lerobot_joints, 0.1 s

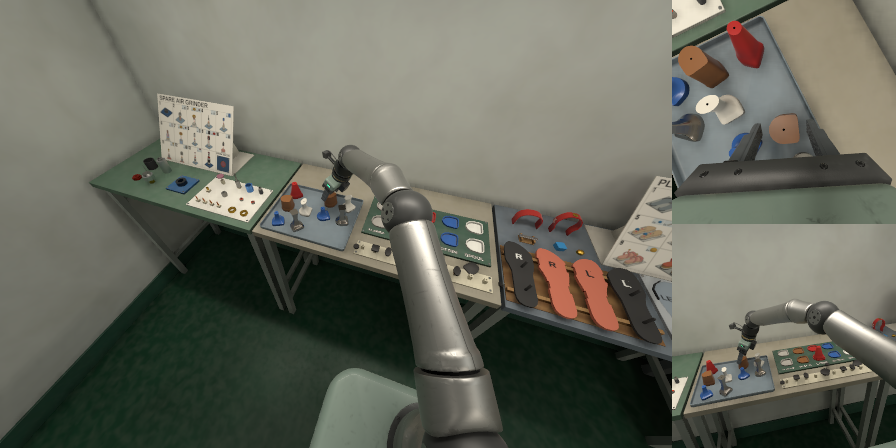R joints -22 69 21 43 -5 51 -39, 695 439 60, 15 38 -91, 93 -37 0, 63. Torso joints 539. Base. Camera 7 176 706, 63 22 -75, 33 -94 0
{"j1.pos": -22.4, "j2.pos": 69.0, "j3.pos": 20.8, "j4.pos": 42.8, "j5.pos": -4.8, "j6.pos": 51.1, "j7.pos": -39.1, "grip.pos": 58, "t1.pos": 538.9, "forward.pos": 0.0, "left.pos": 0.0, "turn_left.pos": 0.0}

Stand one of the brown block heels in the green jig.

{"j1.pos": -22.6, "j2.pos": 70.2, "j3.pos": 20.7, "j4.pos": 42.1, "j5.pos": -4.9, "j6.pos": 50.5, "j7.pos": -39.2, "grip.pos": 58, "t1.pos": 539.0, "forward.pos": 0.0, "left.pos": -0.2, "turn_left.pos": 0.0}
